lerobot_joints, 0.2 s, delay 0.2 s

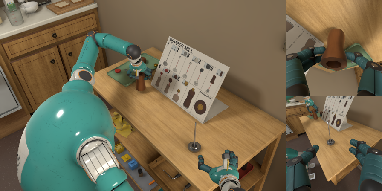R joints 41 55 35 102 115 -96 45, 469 -318 159, 25 89 -37, 96 -27 0, 80, tips 0 -49 146, 12 48 147, -12 48 147. L joints 88 95 -43 136 87 -106 37, 410 348 93, 17 33 -93, -90 44 -1, 42, tips 0 31 131, 12 -27 130, -12 -28 130. Torso joints 348. Base. Camera 92 -820 960, 21 74 -64, 94 -33 -8
{"right_j1.pos": 40.6, "right_j2.pos": 54.6, "right_j3.pos": 35.0, "right_j4.pos": 101.6, "right_j5.pos": 115.2, "right_j6.pos": -96.5, "right_j7.pos": 45.0, "right_grip.pos": 63, "right_thumb_x.pos": 0.0, "right_thumb_y.pos": -49.0, "right_thumb_z.pos": 145.5, "right_index_x.pos": 11.5, "right_index_y.pos": 47.6, "right_index_z.pos": 146.6, "right_middle_x.pos": -11.5, "right_middle_y.pos": 47.6, "right_middle_z.pos": 146.6, "left_j1.pos": 87.9, "left_j2.pos": 95.2, "left_j3.pos": -43.2, "left_j4.pos": 136.0, "left_j5.pos": 86.6, "left_j6.pos": -105.8, "left_j7.pos": 37.4, "left_grip.pos": 33, "left_thumb_x.pos": 0.0, "left_thumb_y.pos": 31.2, "left_thumb_z.pos": 130.9, "left_index_x.pos": 11.5, "left_index_y.pos": -27.1, "left_index_z.pos": 130.2, "left_middle_x.pos": -11.5, "left_middle_y.pos": -27.9, "left_middle_z.pos": 130.4, "t1.pos": 348.4, "forward.pos": 0.0, "left.pos": 0.0, "turn_left.pos": 0.0}

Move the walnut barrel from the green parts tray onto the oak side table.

{"right_j1.pos": 40.5, "right_j2.pos": 54.5, "right_j3.pos": 35.0, "right_j4.pos": 101.5, "right_j5.pos": 115.2, "right_j6.pos": -96.6, "right_j7.pos": 44.9, "right_grip.pos": 63, "right_thumb_x.pos": 0.0, "right_thumb_y.pos": -49.2, "right_thumb_z.pos": 145.5, "right_index_x.pos": 11.5, "right_index_y.pos": 48.0, "right_index_z.pos": 146.6, "right_middle_x.pos": -11.5, "right_middle_y.pos": 48.0, "right_middle_z.pos": 146.6, "left_j1.pos": 110.8, "left_j2.pos": 73.5, "left_j3.pos": -63.9, "left_j4.pos": 130.8, "left_j5.pos": 89.2, "left_j6.pos": -110.7, "left_j7.pos": 55.4, "left_grip.pos": 21, "left_thumb_x.pos": 0.0, "left_thumb_y.pos": 23.9, "left_thumb_z.pos": 128.6, "left_index_x.pos": 11.5, "left_index_y.pos": -21.3, "left_index_z.pos": 128.2, "left_middle_x.pos": -11.5, "left_middle_y.pos": -21.2, "left_middle_z.pos": 127.9, "t1.pos": 348.1, "forward.pos": 0.0, "left.pos": -0.1, "turn_left.pos": 0.0}
